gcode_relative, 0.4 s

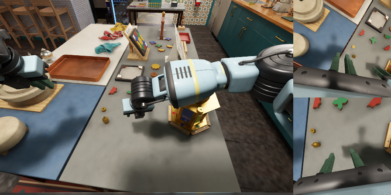R 488 50 114, 31 19 -93, 25 -96 -12, 49. L 479 335 286, 42 7 -90, 19 -98 1, 16. Base. Head 0 47. Camera 172 0 556, 68 0 -73, 0 -100 0

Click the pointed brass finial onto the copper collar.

T1 G91 G1 X6.0 Y81.7 Z-27.1 A-2.4 B-6.4 C25.6 S49.0
